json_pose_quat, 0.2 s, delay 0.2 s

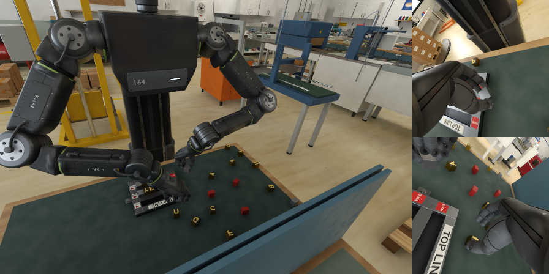R 314 -25 921, 0 0 -100, 33 94 0, 38, tips 13 14 104, 20 64 105, 6 64 105, -8 34 55, -17 33 50. L 188 68 934, 7 6 -100, 77 63 9, 19, tips 13 -22 105, 20 -54 106, 5 -54 106, -8 -36 48, -18 -35 43. Base. Camera 751 -171 1474, -73 42 -54, 46 88 5
{"right": {"position": [0.314, -0.025, 0.921], "rotation": [0.002, 0.168, 0.986, 0.000], "gripper": 0.038, "thumb": [0.013, 0.014, 0.104], "index": [0.020, 0.064, 0.105], "middle": [0.006, 0.064, 0.105], "ring": [-0.008, 0.034, 0.055], "little": [-0.017, 0.033, 0.050]}, "left": {"position": [0.188, 0.068, 0.934], "rotation": [0.020, 0.430, 0.902, 0.040], "gripper": 0.019, "thumb": [0.013, -0.022, 0.105], "index": [0.020, -0.054, 0.106], "middle": [0.005, -0.054, 0.106], "ring": [-0.008, -0.036, 0.048], "little": [-0.018, -0.035, 0.043]}, "base": [0.000, 0.000, 0.000]}

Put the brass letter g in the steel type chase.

{"right": {"position": [0.367, 0.000, 0.916], "rotation": [-0.001, -0.115, 0.993, 0.002], "index": [0.020, 0.063, 0.105], "little": [-0.018, 0.033, 0.050]}, "left": {"position": [0.160, -0.005, 0.927], "rotation": [0.038, 0.664, 0.745, 0.044], "gripper": 0.004, "thumb": [0.015, -0.038, 0.100], "index": [0.019, -0.047, 0.103], "middle": [0.005, -0.046, 0.103], "ring": [-0.008, -0.035, 0.048]}}
